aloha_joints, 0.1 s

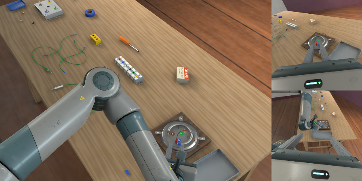R joints 69 26 -33 107 -86 91 -15, 591 -24 301, 7 76 -64, 100 -6 4, 128. L joints 93 29 -113 115 42 -114 -44, 655 281 82, 55 66 -52, 76 -64 0, 26. Torso joints 620. Camera 309 -107 923, 30 60 -74, 89 -46 -1
[1.620, 0.512, -1.976, 2.012, 0.741, -1.983, -0.773, 0.21, 1.197, 0.451, -0.570, 1.859, -1.505, 1.591, -0.261, 1.00, 0.620]

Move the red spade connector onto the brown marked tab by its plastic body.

[1.644, 0.535, -2.050, 1.964, 0.722, -1.885, -0.780, 0.19, 1.196, 0.451, -0.571, 1.859, -1.506, 1.590, -0.262, 1.00, 0.620]
